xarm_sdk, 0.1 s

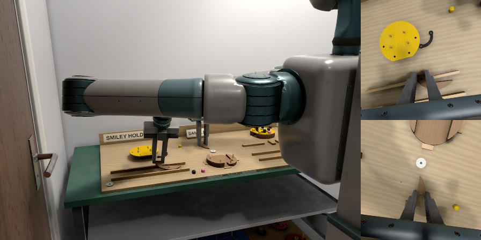R 693 99 845, 0 0 -100, -1 100 0, 22. L 547 355 862, 28 3 -96, -16 -98 -8, 23. Base. Camera -504 631 1334, 91 -32 -28, -34 -94 -1
right.set_servo_cartesian([692.8, 99.5, 845.0, 179.8, 0.0, -179.3])
right.set_gripper_position(143)
left.set_servo_cartesian([547.4, 354.7, 861.7, -175.2, -15.7, -10.6])
left.set_gripper_position(154)
base.move(0.0, 0.0, 0.0)

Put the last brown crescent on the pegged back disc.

right.set_servo_cartesian([684.8, 97.7, 873.9, 179.9, -0.1, -172.7])
right.set_gripper_position(104)
left.set_servo_cartesian([547.6, 355.0, 861.5, -175.1, -15.7, -10.6])
left.set_gripper_position(114)
base.move(0.0, -0.1, 0.0)
